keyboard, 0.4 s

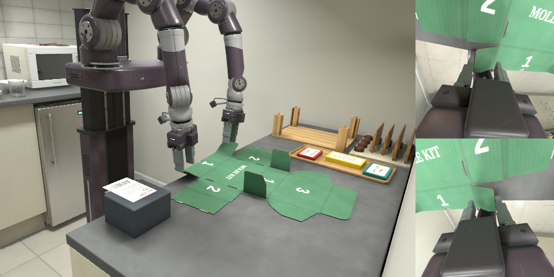R -53 387 909, 9 99 13, -51 16 -84, 47. L 105 388 1173, -8 99 -14, -51 -16 -85, 47. Base. Camera 443, 2 31 95, 100 -5 0

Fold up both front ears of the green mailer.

R> d21 r28 w36 i6 l4 x2 L> a22 r28 s35 k6 j4 x2
